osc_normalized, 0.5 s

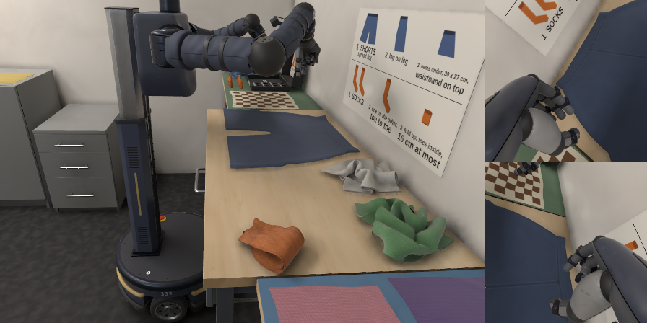R 523 -67 400, 0 0 -100, 51 86 0, 27, tips 15 17 124, 15 76 126, 7 43 74, -10 40 66, -21 39 59. L 451 224 351, 0 -1 -100, -86 52 0, 20, tips 15 -29 124, 21 -64 125, 4 -65 125, -13 -65 121, -27 -67 109. Base. Camera 206 -1250 624, 9 89 -45, 100 -8 4

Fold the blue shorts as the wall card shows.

[0.001, 0.004, -0.002, 0.000, 0.000, 0.000, 0.43, 0.000, 0.000, 0.000, 0.000, 0.000, 0.000, 0.000, 0.000, 0.000, 0.000, 0.000, 0.000, 0.000, 0.000, 0.000, -0.005, 0.003, -0.001, 0.000, 0.000, 0.000, 0.57, 0.000, 0.000, 0.000, 0.000, 0.000, 0.000, 0.000, 0.000, 0.000, 0.000, 0.000, 0.000, 0.000, 0.000, 0.000, 0.000, 0.000, -0.249]
